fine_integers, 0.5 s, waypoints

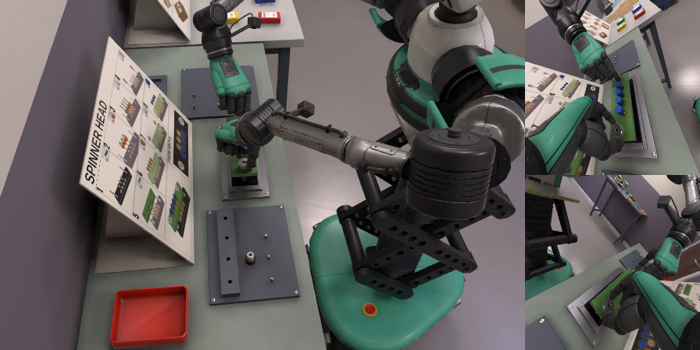R 471 -78 85, 0 1 -100, -37 93 0, 16, tips 15 25 125, 15 69 126, 7 43 71, -10 40 64, -22 40 58. L 472 81 85, 1 1 -100, -39 92 0, 16, tips 15 -25 124, 15 -69 126, 6 -44 74, -10 -40 65, -22 -39 58. Base. Camera 522 783 808, -9 -67 -74, -99 11 2
47148,-7761,8471,-5849,30813,67,1613,1501,2484,12469,1486,6914,12573,680,4280,7144,-976,4026,6434,-2162,3991,5774,47221,8127,8527,-6227,30643,81,1627,1508,-2491,12426,1491,-6871,12560,629,-4365,7368,-964,-4010,6496,-2177,-3903,5761,0,0,0

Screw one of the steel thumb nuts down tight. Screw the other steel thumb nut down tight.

47148,-7761,8271,-20371,23889,21,1708,1479,2516,12474,1480,6790,12566,581,4360,7388,-976,4018,6513,-2156,3885,5969,47000,7950,8327,-15657,27042,-12,1632,1495,-2510,12427,1472,-6824,12555,605,-4379,7444,-966,-4017,6583,-2071,-3914,5942,1,-9,-4
